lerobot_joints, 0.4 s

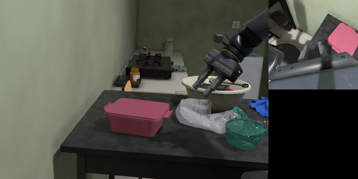R joints -24 15 104 46 67 44, 322 277 955, -23 62 -75, 71 63 31, 35. Torso joints 396. Camera -689 404 1206, 96 8 -25, 9 -100 4
{"j1.pos": -23.6, "j2.pos": 14.6, "j3.pos": 104.2, "j4.pos": 46.2, "j5.pos": 66.9, "j6.pos": 44.5, "grip.pos": 32, "t1.pos": 396.1}

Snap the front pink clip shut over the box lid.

{"j1.pos": -27.1, "j2.pos": 20.4, "j3.pos": 98.8, "j4.pos": 41.3, "j5.pos": 55.6, "j6.pos": 35.8, "grip.pos": 0, "t1.pos": 396.1}
